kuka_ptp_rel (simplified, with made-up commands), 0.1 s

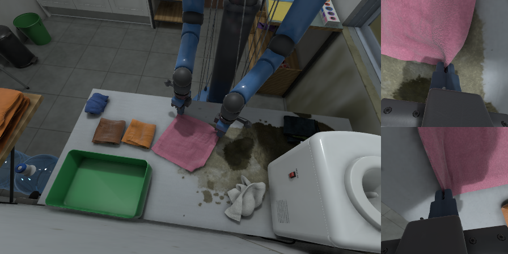R joints -1 -15 104 -3 -83 -66, 361 -223 790, 10 -5 -99, 91 -39 11, 3. L joints -32 10 77 -1 -81 -81, 451 -16 789, 10 -4 -99, -91 39 -11, 4. Torso joints 753. Base. Camera 823 -121 1540, -45 -5 -89, -15 99 2

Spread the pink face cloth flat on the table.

R: PTP_REL {A1 0.02, A2 0.13, A3 0.61, A4 0.01, A5 -0.75, A6 -0.06}
R: GRIP(0.0)
L: PTP_REL {A1 -0.18, A2 -0.28, A3 1.08, A4 -0.35, A5 -0.25, A6 0.19}
L: GRIP(0.0)
